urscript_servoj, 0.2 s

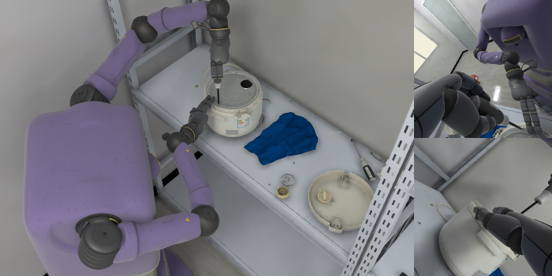R joints 72 -8 -88 95 4 -60 62, 426 242 121, 43 35 -83, 51 67 54, 42, tips 62 74 74, 26 132 81, 7 132 81. L joints 118 45 -85 75 132 -98 -59, 485 257 349, 2 6 -100, 18 98 6, 21, tips 17 -21 105, 26 -58 106, 7 -58 106. Torso joints 354. Camera 282 -862 1445, 8 61 -79, 98 -20 -6
servoj([1.2526, -0.1338, -1.5347, 1.6588, 0.0733, -1.0483, 1.0899]) # right
rq_move(124) # right
set_thumb([0.062, 0.074, 0.074]) # right
set_index([0.026, 0.132, 0.081]) # right
set_middle([0.007, 0.132, 0.081]) # right
servoj([2.0651, 0.7933, -1.4898, 1.3168, 2.2983, -1.7078, -1.0297]) # left
rq_move(189) # left
set_thumb([0.017, -0.021, 0.105]) # left
set_index([0.026, -0.058, 0.106]) # left
set_middle([0.007, -0.058, 0.106]) # left
set_torso([0.354])

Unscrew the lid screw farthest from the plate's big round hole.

servoj([1.2452, -0.1338, -1.5381, 1.6515, 0.0653, -1.0408, 1.0915]) # right
rq_move(135) # right
set_thumb([0.062, 0.074, 0.073]) # right
set_index([0.026, 0.128, 0.086]) # right
set_middle([0.007, 0.128, 0.086]) # right
rq_move(235) # left
set_thumb([0.021, -0.056, 0.089]) # left
set_index([0.026, -0.034, 0.095]) # left
set_middle([0.007, -0.044, 0.101]) # left
